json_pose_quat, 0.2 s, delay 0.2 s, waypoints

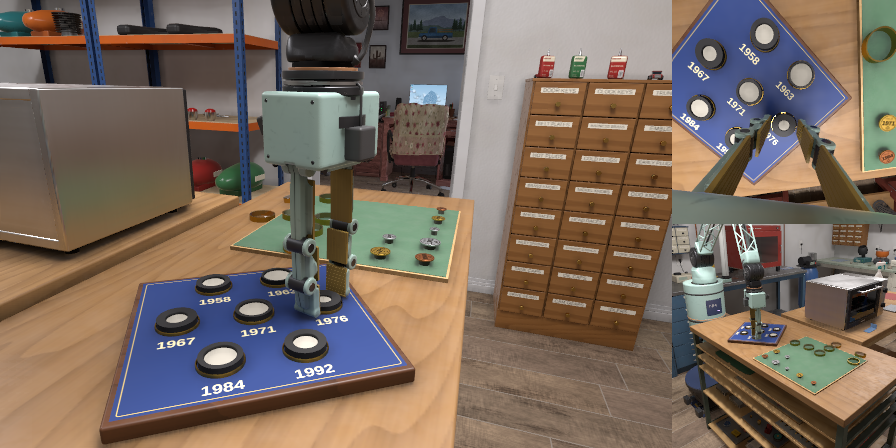R 758 -87 906, 1 -1 -100, 96 -29 1, 53. Base. Camera 291 -255 1155, 90 29 -31, 32 -95 2
{"arm": {"position": [0.758, -0.087, 0.906], "rotation": [0.006, 0.803, 0.596, 0.001], "gripper": 0.053}, "base": [0.000, 0.000, 0.000]}

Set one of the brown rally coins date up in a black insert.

{"arm": {"position": [0.769, -0.089, 0.932], "rotation": [0.007, 0.803, 0.596, 0.001], "gripper": 0.033}}
